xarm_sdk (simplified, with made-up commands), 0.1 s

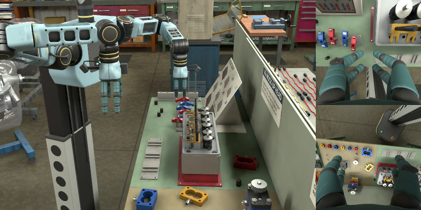R 330 -290 399, 0 0 -100, -44 90 0, 112, tips 19 -66 131, 19 66 131, -19 66 131, -19 -66 131. L 345 271 223, 1 0 -100, 34 -94 1, 20, tips 19 18 131, 19 -18 131, -19 -18 131, -19 18 131. Base. Camera 896 -1171 831, -39 83 -40, 91 41 -2
right.set_servo_cartesian([330.0, -289.7, 399.1, 179.8, 0.0, -153.8])
right.set_gripper_position(850)
right.move_thumb(18.6, -65.9, 131.1)
right.move_index(18.6, 65.7, 131.2)
right.move_middle(-18.6, 65.7, 131.2)
right.move_ring(-18.6, -65.7, 131.2)
left.set_servo_cartesian([344.7, 271.2, 223.5, 179.6, -0.5, 20.1])
left.set_gripper_position(151)
left.move_thumb(18.6, 17.9, 131.2)
left.move_index(18.6, -18.2, 131.2)
left.move_middle(-18.6, -17.7, 131.0)
left.move_ring(-18.6, 17.9, 131.1)
base.move(0.0, 0.0, 0.0)

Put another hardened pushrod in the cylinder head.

right.set_servo_cartesian([330.0, -289.9, 399.1, 180.0, -0.1, -153.8])
right.move_thumb(18.6, -65.8, 131.2)
left.set_servo_cartesian([304.6, 359.1, 220.7, 180.2, -0.2, 20.0])
left.set_gripper_position(152)
left.move_index(18.6, -18.1, 131.3)
left.move_middle(-18.6, -17.8, 130.9)
left.move_ring(-18.6, 17.0, 131.0)
base.move(0.0, -0.1, 0.0)
